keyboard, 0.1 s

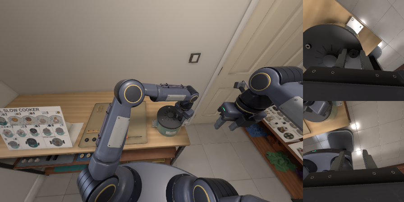R 295 370 200, 0 100 0, 99 0 -11, 48. L 193 577 373, 0 100 0, 58 0 -82, 34. Base. Camera 1593, 0 74 68, 100 0 0

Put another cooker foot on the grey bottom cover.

L> r5 z5
